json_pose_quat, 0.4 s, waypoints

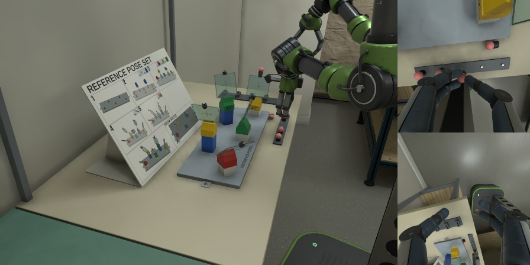R 397 -413 181, -4 10 -99, -99 -10 3, 54, tips 0 -36 145, 12 35 146, -12 35 146. L 316 -4 61, 2 1 -100, 6 -100 -1, 4, tips 0 10 142, 12 -10 145, -12 -12 145. Base. Camera -48 1041 550, 51 -72 -47, -82 -57 0
{"right": {"position": [0.397, -0.413, 0.181], "rotation": [0.021, -0.741, 0.670, 0.048], "gripper": 0.054, "thumb": [0.000, -0.036, 0.145], "index": [0.012, 0.035, 0.146], "middle": [-0.012, 0.035, 0.146]}, "left": {"position": [0.316, -0.004, 0.061], "rotation": [0.003, -0.999, -0.031, -0.011], "gripper": 0.004, "thumb": [0.000, 0.010, 0.142], "index": [0.012, -0.010, 0.145], "middle": [-0.012, -0.012, 0.145]}, "base": [0.000, 0.000, 0.000]}

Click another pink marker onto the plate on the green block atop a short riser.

{"right": {"rotation": [0.020, -0.741, 0.670, 0.048], "gripper": 0.055}, "left": {"position": [0.331, 0.093, 0.183], "rotation": [0.057, -0.992, 0.066, -0.092], "gripper": 0.000, "thumb": [0.000, -0.014, 0.129], "index": [0.012, 0.010, 0.135], "middle": [-0.012, 0.010, 0.134]}}
